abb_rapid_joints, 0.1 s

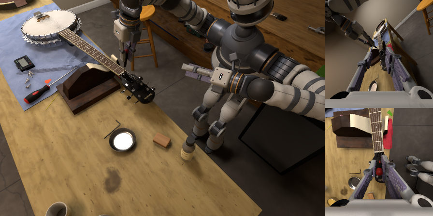R joints 150 10 63 41 -64 -108 -68, 519 -190 198, 14 -20 -97, -99 -5 -13, 13. L joints 146 61 73 120 -20 -21 83, 399 31 216, 28 -95 -17, -66 -6 -75, 35. Torso joints 398. Camera 780 350 670, -37 -45 -81, -77 63 0
T_ROB_R: MoveAbsJ [150.5,9.9,63.5,41.4,-64.3,-107.5,-68.1], vmax, fine, tool0;
T_ROB_R: g_MoveTo 12.7;
T_ROB_L: MoveAbsJ [145.7,60.7,73.2,120.4,-20.2,-21.4,83.2], vmax, fine, tool0;
T_ROB_L: g_MoveTo 34.7;
Set_torso [398.3];

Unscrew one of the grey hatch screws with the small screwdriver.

T_ROB_R: MoveAbsJ [151.6,9.9,60.9,42.5,-62.0,-106.4,-40.5], vmax, fine, tool0;
T_ROB_R: g_MoveTo 0.0;
T_ROB_L: MoveAbsJ [145.6,60.8,73.2,120.5,-20.2,-21.4,83.1], vmax, fine, tool0;
